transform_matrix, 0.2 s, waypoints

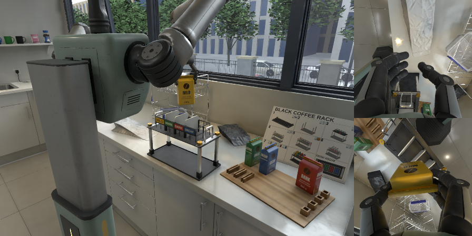R 503 -45 447, -2 -1 -100, -65 76 1, 79, tips 0 -50 145, 23 45 147, 0 47 147, -23 38 146. L 571 416 313, 0 1 -100, 98 -20 -1, 21, tips 0 20 145, 23 -18 146, 0 -18 147, -23 -18 147. Base. Camera -452 -660 661, 77 54 -34, 57 -82 -2
right matrix: -0.759 -0.650 -0.024 0.503 -0.650 0.760 -0.006 -0.045 0.022 0.010 -1.000 0.447; gripper: 0.079; thumb: 0.000 -0.050 0.145; index: 0.023 0.045 0.147; middle: 0.000 0.047 0.147; ring: -0.023 0.038 0.146
left matrix: 0.197 0.980 -0.005 0.571 0.980 -0.197 0.006 0.416 0.005 -0.006 -1.000 0.313; gripper: 0.021; thumb: 0.000 0.020 0.145; index: 0.023 -0.018 0.146; middle: 0.000 -0.018 0.147; ring: -0.023 -0.018 0.147
base: 0.000 0.000 0.000

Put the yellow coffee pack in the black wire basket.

right matrix: -0.621 -0.783 -0.028 0.496 -0.784 0.621 -0.005 0.006 0.021 0.019 -1.000 0.461; gripper: 0.064; thumb: 0.000 -0.034 0.145; index: 0.023 0.033 0.146; middle: 0.000 0.034 0.146; ring: -0.023 0.039 0.147
left matrix: 0.197 0.980 -0.004 0.572 0.980 -0.197 0.007 0.416 0.006 -0.006 -1.000 0.314; thumb: 0.000 0.021 0.145; index: 0.023 -0.017 0.146; middle: 0.000 -0.019 0.147
